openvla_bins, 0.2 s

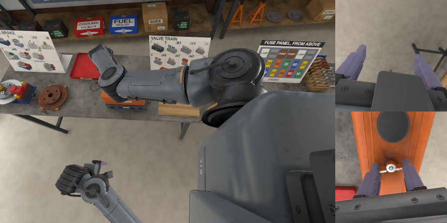R -290 -153 924, -1 38 93, 18 91 -37, 43. L -301 290 655, 0 38 93, 9 -92 37, 94. Base. Head -85 68. Camera 993, 0 -38 -93

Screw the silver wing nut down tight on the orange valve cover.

128 128 128 126 161 209 91 128 128 128 128 128 128 255 128 128 128 128 128
